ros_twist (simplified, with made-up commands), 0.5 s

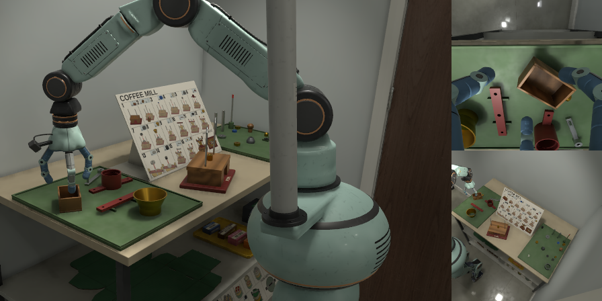R 501 265 102, 0 0 -100, 86 -51 0, 88, tips 0 -52 147, 45 26 146, -45 26 147. Base. Camera -417 937 563, 52 -80 -32, -83 -56 6

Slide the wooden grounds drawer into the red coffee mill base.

twist: {linear: {x: 0.012, y: -0.008, z: 0.019}, angular: {x: 0.00, y: 0.00, z: 0.67}}
gripper: {position: 0.088}
thumb: {thumb_x: 0.000, thumb_y: 0.000, thumb_z: 0.000}
index: {index_x: 0.000, index_y: 0.000, index_z: 0.000}
middle: {middle_x: 0.000, middle_y: 0.000, middle_z: 0.000}
cmd_vel: {linear: {x: 0.000, y: 0.000}, angular: {z: 0.000}}
